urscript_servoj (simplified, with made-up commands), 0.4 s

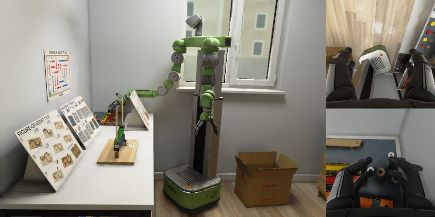R joints 48 9 17 61 41 -44 64, 559 -611 828, 74 -36 -58, -44 -90 0, 36, tips 18 -26 147, 18 26 146, -18 26 146, -18 -26 147. L joints 50 -23 20 115 122 146 -133, 246 397 830, 0 0 -100, 91 -41 0, 126, tips 18 74 147, 18 -74 147, -18 -74 147, -18 74 147. Torso joints 740. Base. Camera 1364 1570 1350, -53 -82 -22, -84 53 4
right: servoj([0.8337, 0.1610, 0.2982, 1.0589, 0.7210, -0.7706, 1.1193])
right: rq_move(182)
right: set_thumb([0.018, -0.026, 0.147])
right: set_index([0.018, 0.026, 0.146])
right: set_middle([-0.018, 0.026, 0.146])
right: set_ring([-0.018, -0.026, 0.147])
left: servoj([0.8797, -0.3969, 0.3454, 2.0018, 2.1224, 2.5445, -2.3164])
left: rq_move(0)
left: set_thumb([0.018, 0.074, 0.147])
left: set_index([0.018, -0.074, 0.147])
left: set_middle([-0.018, -0.074, 0.147])
left: set_ring([-0.018, 0.074, 0.147])
set_torso([0.740])
set_base([0.000, 0.000, 0.0000])

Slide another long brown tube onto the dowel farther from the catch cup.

right: servoj([0.8332, 0.1764, 0.2743, 1.0330, 0.7326, -0.7357, 1.0832])
right: set_index([0.018, 0.026, 0.147])
right: set_middle([-0.018, 0.026, 0.147])
set_base([0.000, 0.000, -0.0002])
